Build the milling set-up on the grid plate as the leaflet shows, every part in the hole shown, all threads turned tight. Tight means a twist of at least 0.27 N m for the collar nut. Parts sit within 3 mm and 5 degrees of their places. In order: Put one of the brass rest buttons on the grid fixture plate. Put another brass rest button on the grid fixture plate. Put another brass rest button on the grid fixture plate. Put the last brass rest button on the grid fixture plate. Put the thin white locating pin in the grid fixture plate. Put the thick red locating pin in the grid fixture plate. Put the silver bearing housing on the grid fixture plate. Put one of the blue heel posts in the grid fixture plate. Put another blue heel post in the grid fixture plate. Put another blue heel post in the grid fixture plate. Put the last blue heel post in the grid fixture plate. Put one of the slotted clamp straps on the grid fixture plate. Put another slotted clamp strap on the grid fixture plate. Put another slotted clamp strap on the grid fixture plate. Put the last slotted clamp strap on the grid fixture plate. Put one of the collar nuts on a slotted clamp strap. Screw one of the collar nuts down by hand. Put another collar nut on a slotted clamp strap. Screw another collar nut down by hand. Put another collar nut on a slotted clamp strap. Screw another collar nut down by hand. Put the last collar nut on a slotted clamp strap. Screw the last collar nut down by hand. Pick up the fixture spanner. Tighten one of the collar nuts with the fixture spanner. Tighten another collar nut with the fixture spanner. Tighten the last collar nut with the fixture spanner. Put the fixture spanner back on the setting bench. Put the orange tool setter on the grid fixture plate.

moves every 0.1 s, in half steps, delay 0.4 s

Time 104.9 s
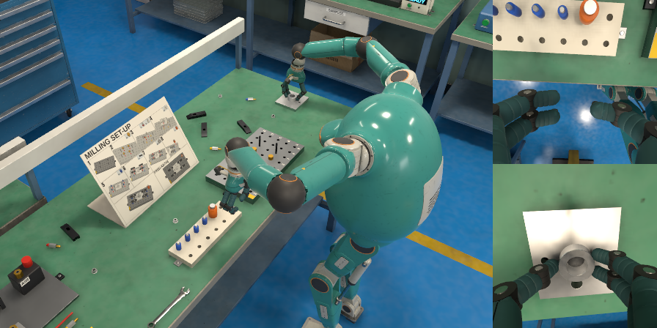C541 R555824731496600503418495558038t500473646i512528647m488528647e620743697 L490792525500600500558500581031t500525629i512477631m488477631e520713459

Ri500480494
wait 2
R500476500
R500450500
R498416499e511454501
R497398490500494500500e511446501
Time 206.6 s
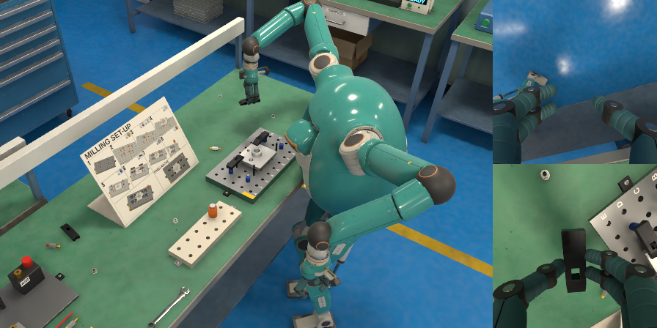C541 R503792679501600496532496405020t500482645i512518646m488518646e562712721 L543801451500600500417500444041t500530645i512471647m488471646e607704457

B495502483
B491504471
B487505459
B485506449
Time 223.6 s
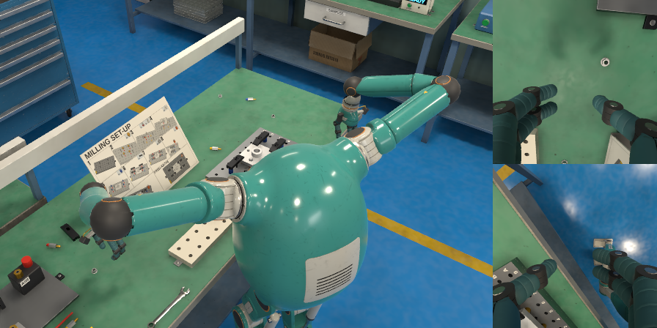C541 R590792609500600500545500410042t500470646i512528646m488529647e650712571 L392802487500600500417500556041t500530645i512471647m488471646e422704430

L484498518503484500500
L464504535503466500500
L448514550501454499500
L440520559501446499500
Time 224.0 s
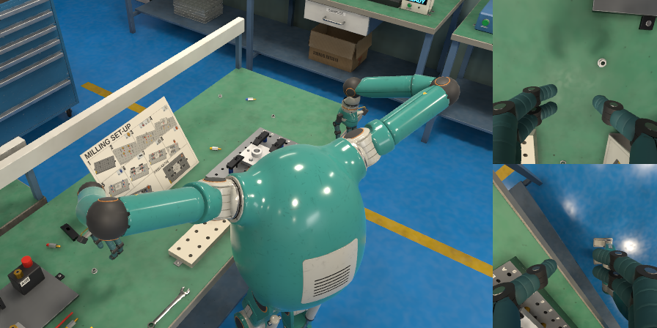C541 R589792608500600500544500410042t500470646i512528646m488529647e649712569 L391801488500600500417500556041t500530645i512471647m488471646e420704430

L438522563501442499500
L438522563501442499500
L440520561501442499500
L440520561501442499500
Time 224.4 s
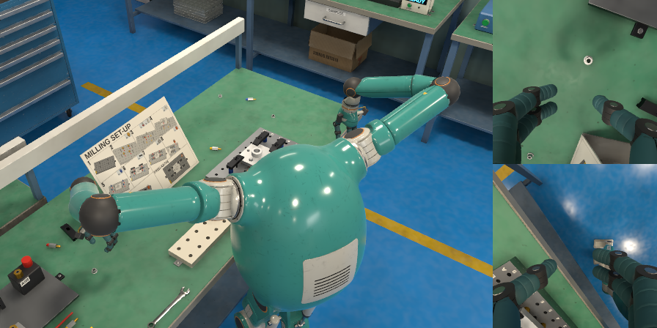C541 R589792608500600500544500410042t500470646i512528646m488529647e649712569 L382803496501600502405500531041t500530645i512471647m488471646e414707436

L437522561500442497500
L437522561500440497500
L438520563500442497500
L441520560500444500500e481536578
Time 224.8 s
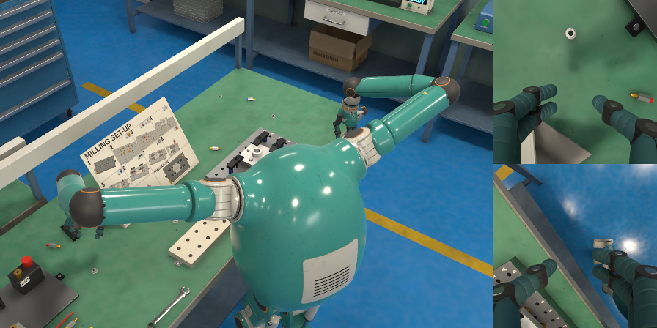C541 R589792608500600500544500410042t500470646i512528646m488529647e649712569 L369808510502600503401502487041t500530645i512471647m488471646e404715449

L451518550500452500500
L461512538500464500500
L479506518500482500500
hold
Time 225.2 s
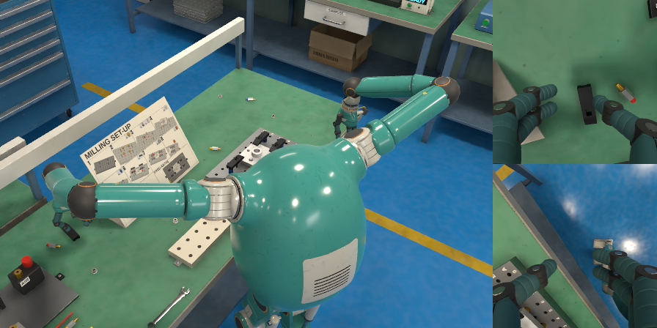C541 R589792608500600500544500410042t500470646i512528646m488529647e649712569 L355813524503600504417505445041t500530645i512471647m488471646e396725465

L500500500
hold
L499504499500500500500
L493520496
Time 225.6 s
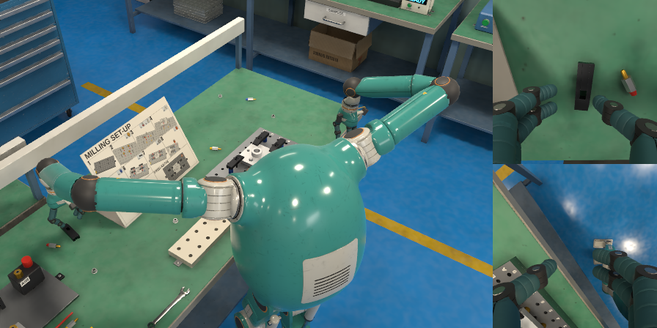C541 R589792608500600500544500410042t500470646i512528646m488529647e649712569 L348815531503600504431505428041t500530645i512471647m488471646e394731477

L489536494499502499500
L487540496497504500500
L489538497
L494534497
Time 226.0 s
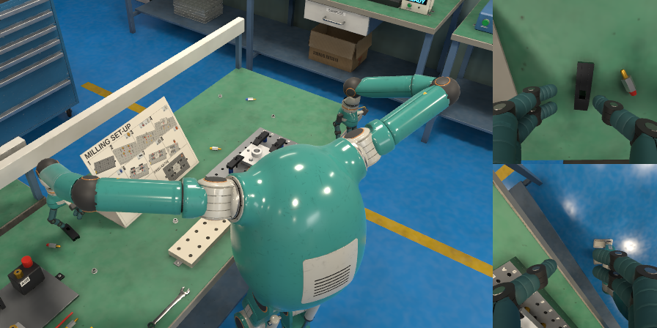C541 R589792608500600500544500410042t500470646i512528646m488529647e649712569 L348816531503600505431505428041t500530645i512471647m488471646e394731476

L499530499
L500516500
hold
hold
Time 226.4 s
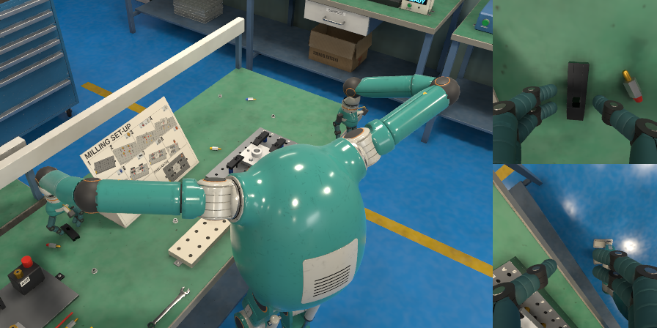C541 R589792608500600500544500410042t500470646i512528646m488529647e649712569 L345825530503600503430504429041t500530645i512471647m488471646e394736480

L500500500t500496500i500505500m500505500
hold
Lt500496500i500505500m500505500
Lt500496500i500505500m500505500
Lt500496500i500505500m500505500
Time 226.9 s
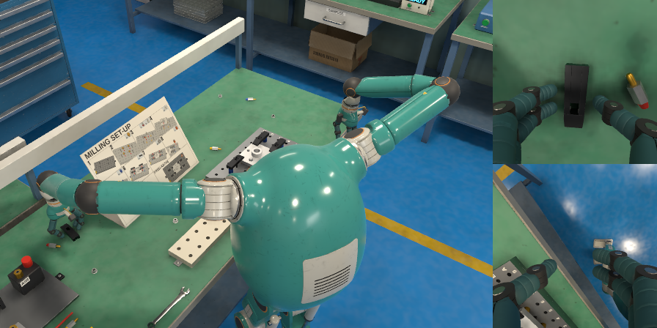C541 R589792608500600500544500410042t500470646i512528646m488529647e649712569 L345828529503600503430504429041t500530645i512471647m488471646e394738481

Lt500496500i500505500m500505500
Lt500496500i500505500m500505500
Lt500496500i500505500m500505500
Lt500501500i500501500m500501500
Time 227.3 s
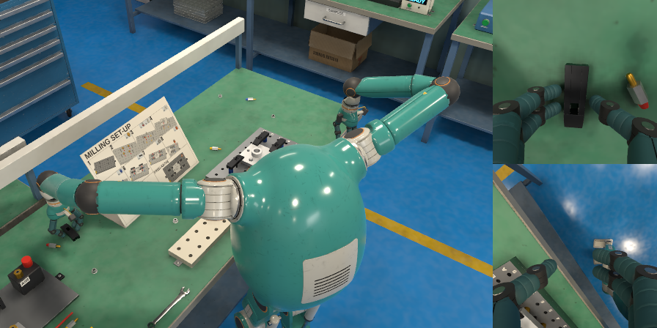C541 R589792608500600500544500410042t500470646i512528646m488529647e649712569 L345828529503600503430504429031t500525645i512477647m488477646e394738481

Lt500495498i500505498m500504498
Lt500488496i500509497m500509497
Lt500484494i500512496m500512496
hold
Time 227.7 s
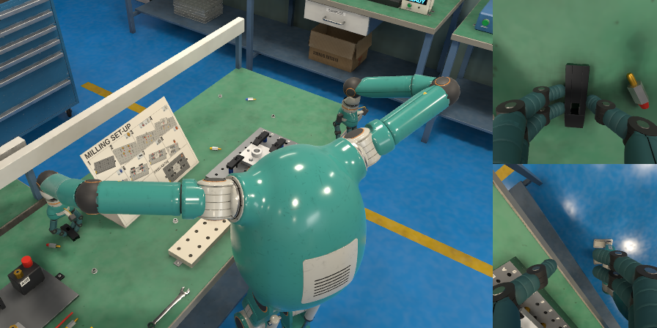C541 R589792608500600500544500410042t500470646i512528646m488529647e649712569 L345828530503600503430504429023t500522645i512482647m488482647e394738481

Lt500484494i500513495m500512496
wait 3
L500500500
L500504500
L500506500
L501506499
hold
hold
L507488496499502499500
L518468493499506499500
L543450486501512501500
L571444475501518501500
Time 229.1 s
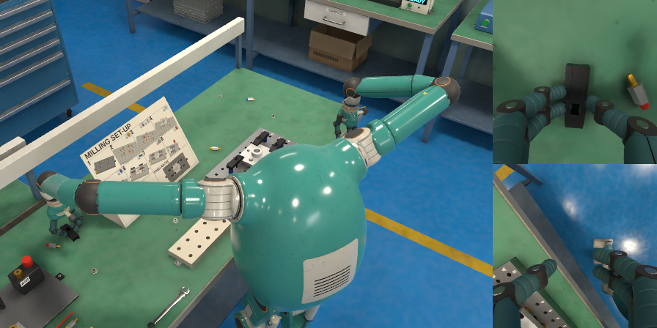C541 R589792608500600500544500410042t500470646i512528646m488529647e649712569 L345828529503600504430504429019t500520645i512483646m488483646e394739481

L587444469500522500500
L589446469499522499500
L591450478499524499500
L595456488499524499500
